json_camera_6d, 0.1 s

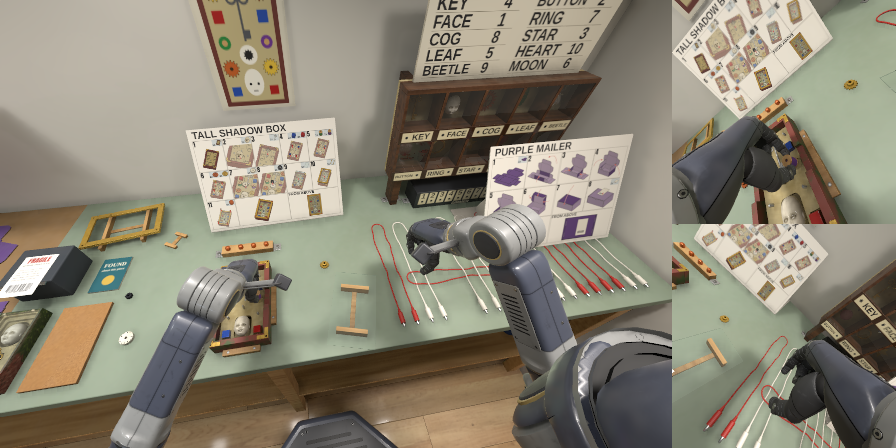R 181 78 576, 0 68 74, -31 -70 64, 24, tips 15 19 124, 15 74 125, 7 43 74, -10 40 66, -21 39 59. L -191 162 618, 0 68 73, 16 72 -67, 5, tips 15 -32 124, 16 -60 125, 6 -45 63, -10 -42 56, -22 -42 51. Base. Camera 620, 0 -68 -74
{"right": {"position": [0.181, 0.078, 0.576], "rotation": [-0.952, 0.227, -0.205, -0.306, -0.701, 0.644], "gripper": 0.024, "thumb": [0.015, 0.019, 0.124], "index": [0.015, 0.074, 0.125], "middle": [0.007, 0.043, 0.074], "ring": [-0.010, 0.040, 0.066], "little": [-0.021, 0.039, 0.059]}, "left": {"position": [-0.191, 0.162, 0.618], "rotation": [0.987, -0.115, 0.112, 0.160, 0.722, -0.673], "gripper": 0.005, "thumb": [0.015, -0.032, 0.124], "index": [0.016, -0.060, 0.125], "middle": [0.006, -0.045, 0.063], "ring": [-0.010, -0.042, 0.056], "little": [-0.022, -0.042, 0.051]}, "base": [0.000, 0.000, 0.000]}

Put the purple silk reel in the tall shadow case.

{"right": {"position": [0.181, 0.078, 0.576], "rotation": [-0.952, 0.227, -0.204, -0.306, -0.701, 0.644], "gripper": 0.024, "thumb": [0.015, 0.020, 0.124], "index": [0.015, 0.073, 0.125], "middle": [0.007, 0.043, 0.074], "ring": [-0.010, 0.040, 0.066], "little": [-0.021, 0.039, 0.059]}, "left": {"position": [-0.190, 0.167, 0.623], "rotation": [0.987, -0.115, 0.109, 0.159, 0.723, -0.673], "gripper": 0.000, "thumb": [0.016, -0.044, 0.121], "index": [0.018, -0.049, 0.121], "middle": [0.006, -0.045, 0.063], "ring": [-0.010, -0.042, 0.056], "little": [-0.021, -0.041, 0.051]}, "base": [0.000, 0.000, 0.000]}
